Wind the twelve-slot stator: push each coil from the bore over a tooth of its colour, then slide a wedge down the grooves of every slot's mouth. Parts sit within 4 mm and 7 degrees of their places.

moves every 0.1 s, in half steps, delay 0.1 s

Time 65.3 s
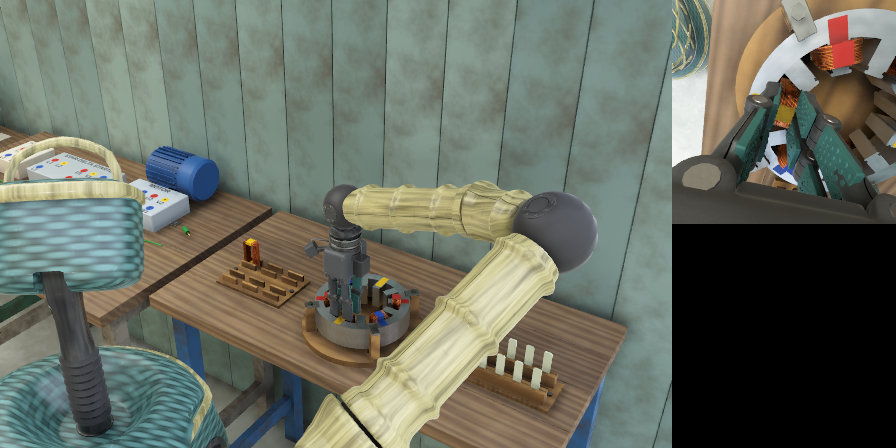C530 R503724564499600497557503582018e574629477

R496500495497500502500
hold
R499498498498500501500
hold
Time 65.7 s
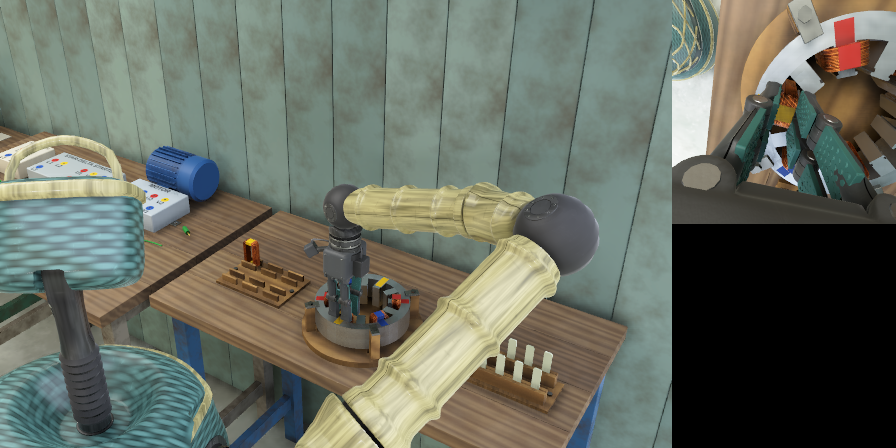C530 R503724564498600496557504582018e574630477

hold
R497500500498500501513
hold
hold
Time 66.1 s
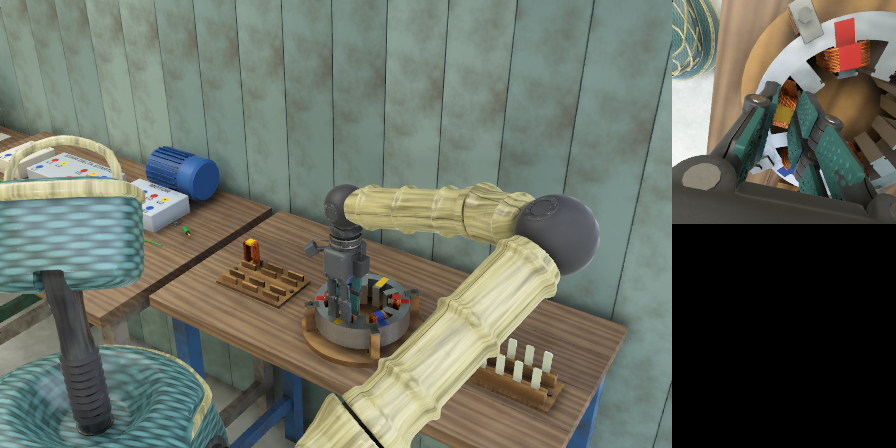C530 R502724564498600496557505582027e575630477

hold
R500492500
R499480498
R492466509
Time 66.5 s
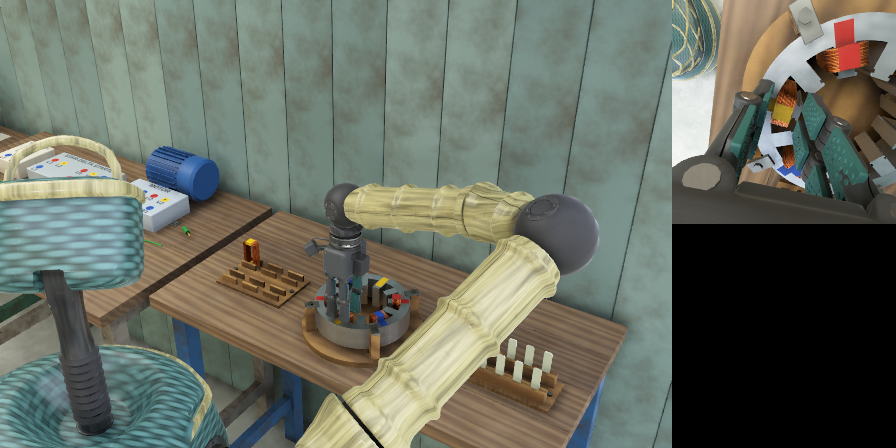C530 R502723564498600495557505582031e574630477

R478456527502500499500
R461460552e460484537
R446476571e446494561
R439492581e435498574
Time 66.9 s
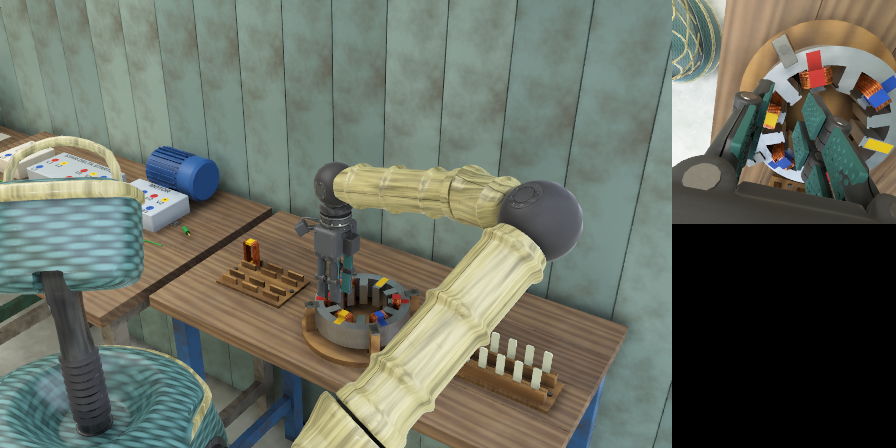C530 R496715572498600496557504582031e569626480

R437500585502500499500e431502577
R437500585e428506574
R437500585504500499500e427510570
R437502585e426514568
